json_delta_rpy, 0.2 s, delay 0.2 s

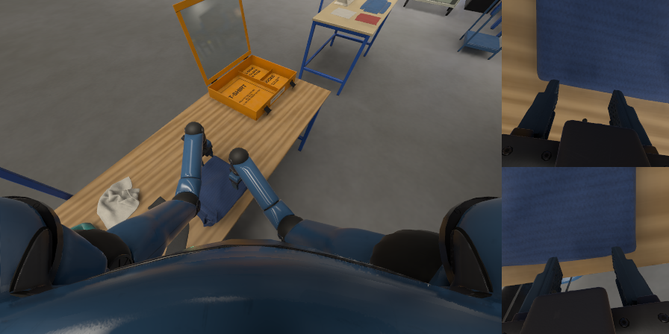R 450 54 97, 1 3 -100, 82 -57 -1, 62. L 584 242 96, 1 1 -100, -82 58 0, 62. Base. Head 0 60. Camera 97 0 856, 50 0 -87, 0 -100 0

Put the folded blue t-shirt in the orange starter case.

{"right": {"position": {"x": 17.9, "y": -12.6, "z": -14.4}, "rotation": {"roll": -0.6, "pitch": 0.2, "yaw": 0.0}, "grip": 0.70}, "left": {"position": {"x": 16.9, "y": -12.3, "z": -13.7}, "rotation": {"roll": -0.5, "pitch": 0.3, "yaw": 0.0}, "grip": 0.69}}
